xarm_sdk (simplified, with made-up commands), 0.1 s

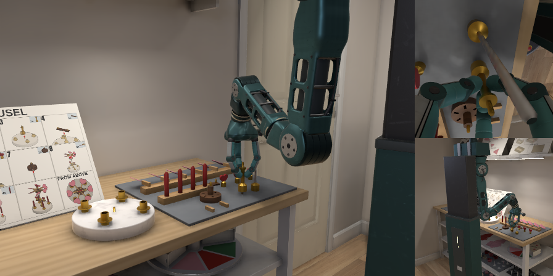R 328 -130 873, -16 15 -97, -71 66 22, 7, tips 0 -11 152, 11 6 153, -11 6 152. Base. Camera -190 739 1162, 59 -79 -18, -80 -60 0
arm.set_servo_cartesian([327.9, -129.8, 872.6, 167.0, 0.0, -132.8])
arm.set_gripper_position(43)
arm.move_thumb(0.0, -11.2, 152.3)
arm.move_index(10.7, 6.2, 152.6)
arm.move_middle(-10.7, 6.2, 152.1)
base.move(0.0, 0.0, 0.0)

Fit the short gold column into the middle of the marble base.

arm.set_servo_cartesian([327.5, -129.5, 888.5, 166.9, 0.0, -132.8])
arm.set_gripper_position(0)
arm.move_thumb(0.0, -2.6, 148.2)
arm.move_index(0.6, 0.1, 146.6)
arm.move_middle(-2.5, 1.1, 147.0)
base.move(0.1, 0.0, 0.0)
